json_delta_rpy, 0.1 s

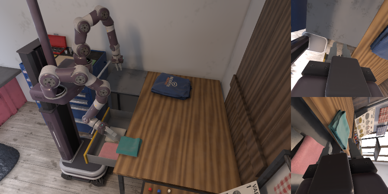R 394 -183 838, 90 -26 -34, 28 -26 92, 55. L 259 418 1011, 8 14 -99, 98 16 10, 20. Base. Camera 726 -943 1865, -12 76 -64, 98 19 3

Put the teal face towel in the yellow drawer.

{"right": {"position": {"x": 2.8, "y": -6.0, "z": -4.6}, "rotation": {"roll": -1.8, "pitch": -0.5, "yaw": 3.4}, "grip": 0.63}}
